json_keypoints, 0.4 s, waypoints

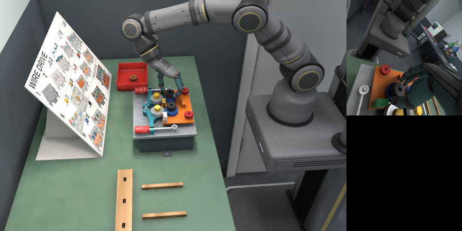R 449 -16 944, 0 1 -100, -80 60 0, 34, tips 12 16 105, 20 62 105, 6 62 105. Base. Camera 507 832 1583, -6 -75 -66, -100 8 0
{"arm": {"points": [448.9, -16.5, 1063.8, 470.5, -31.7, 943.7, 427.2, 0.4, 944.0], "thumb": [12.5, 15.8, 104.8], "index": [20.2, 62.4, 105.1], "middle": [5.7, 62.3, 105.2]}, "base": [0.0, 0.0, 0.000]}

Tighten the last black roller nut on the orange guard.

{"arm": {"points": [448.9, -16.7, 1059.3, 471.5, -31.3, 939.2, 426.3, -0.9, 939.4], "thumb": [12.6, 15.3, 104.8], "index": [20.2, 62.5, 105.1]}, "base": [0.0, 0.1, 0.000]}
